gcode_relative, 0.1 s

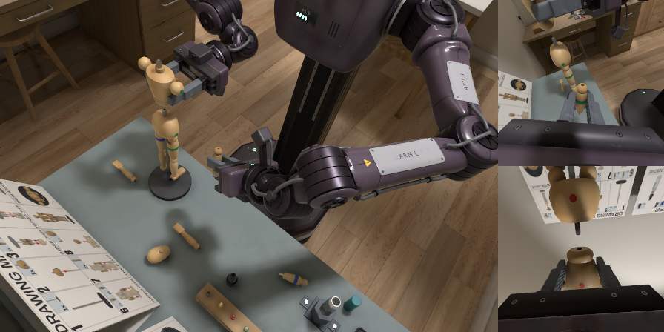R 541 -100 330, 100 -9 -2, 9 100 1, 52. L 539 42 229, -19 -83 -53, -89 37 -26, 17. Base. Camera 886 284 827, -52 -26 -81, -60 79 13

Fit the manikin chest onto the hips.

T1 G91 G1 X-0.3 Y0.0 Z-4.6 A0.1 B-0.1 C-0.2 S41.7
T2 G91 G1 X2.4 Y-5.7 Z9.3 A-2.6 B3.8 C3.0 S0.3
